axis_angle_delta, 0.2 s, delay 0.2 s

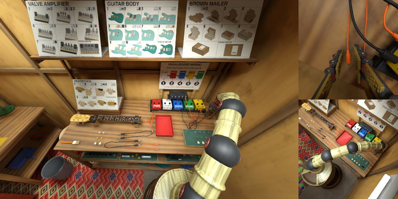R 612 -504 20, 0 0 -100, 91 42 0, 25. Base. Camera 59 176 901, 70 -7 -71, -11 -99 0

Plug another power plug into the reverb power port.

position: 0.1 0.0 -0.1; rotation: 0.08 0.99 -0.06 0.1; gripper: 0.0
base: 0.0 0.0 0.0
